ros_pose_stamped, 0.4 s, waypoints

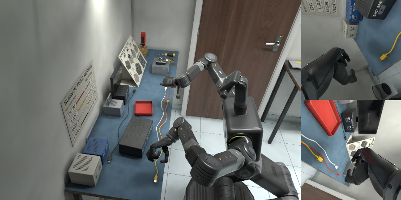R 473 -388 151, -6 -73 -68, 100 -8 0, 17, tips 17 24 106, 17 69 107, 6 43 75, -10 40 66, -21 39 60. L 471 293 153, -1 73 -68, -100 -1 0, 17, tips 17 -24 106, 17 -70 108, 6 -43 74, -10 -40 66, -21 -39 59. Base. Camera 415 1005 1112, 11 -78 -62, -99 -15 2
right_pose: {position: {x: 0.4725, y: -0.3881, z: 0.1510}, orientation: {x: 0.673, y: 0.623, z: -0.292, w: 0.271}}
right_gripper: {position: 0.0174}
right_thumb: {thumb_x: 0.0171, thumb_y: 0.0239, thumb_z: 0.1060}
right_index: {index_x: 0.0174, index_y: 0.0693, index_z: 0.1073}
right_middle: {middle_x: 0.0063, middle_y: 0.0433, middle_z: 0.0746}
right_ring: {ring_x: -0.0098, ring_y: 0.0400, ring_z: 0.0665}
right_little: {little_x: -0.0211, little_y: 0.0393, little_z: 0.0595}
left_pose: {position: {x: 0.4715, y: 0.2929, z: 0.1534}, orientation: {x: -0.652, y: 0.646, z: 0.282, w: 0.279}}
left_gripper: {position: 0.0171}
left_thumb: {thumb_x: 0.0169, thumb_y: -0.0244, thumb_z: 0.1062}
left_index: {index_x: 0.0170, index_y: -0.0698, index_z: 0.1077}
left_middle: {middle_x: 0.0063, middle_y: -0.0432, middle_z: 0.0744}
left_ring: {ring_x: -0.0101, ring_y: -0.0405, ring_z: 0.0662}
left_little: {little_x: -0.0213, little_y: -0.0394, little_z: 0.0592}
base: {forward: 0.0000, left: 0.0000, turn_left: 0.000}

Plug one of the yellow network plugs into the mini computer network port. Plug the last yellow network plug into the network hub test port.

right_pose: {position: {x: 0.4716, y: -0.3883, z: 0.0569}, orientation: {x: 0.663, y: 0.633, z: -0.290, w: 0.275}}
right_gripper: {position: 0.0173}
right_thumb: {thumb_x: 0.0171, thumb_y: 0.0238, thumb_z: 0.1060}
right_index: {index_x: 0.0172, index_y: 0.0689, index_z: 0.1077}
right_middle: {middle_x: 0.0063, middle_y: 0.0433, middle_z: 0.0747}
right_ring: {ring_x: -0.0099, ring_y: 0.0394, ring_z: 0.0661}
right_little: {little_x: -0.0208, little_y: 0.0393, little_z: 0.0594}
left_pose: {position: {x: 0.4726, y: 0.2824, z: 0.0583}, orientation: {x: -0.649, y: 0.649, z: 0.282, w: 0.281}}
left_gripper: {position: 0.0174}
left_thumb: {thumb_x: 0.0170, thumb_y: -0.0246, thumb_z: 0.1062}
left_index: {index_x: 0.0170, index_y: -0.0702, index_z: 0.1077}
left_middle: {middle_x: 0.0063, middle_y: -0.0431, middle_z: 0.0744}
left_ring: {ring_x: -0.0102, ring_y: -0.0408, ring_z: 0.0660}
left_little: {little_x: -0.0210, little_y: -0.0395, little_z: 0.0591}
base: {forward: 0.0001, left: 0.0000, turn_left: 0.000}
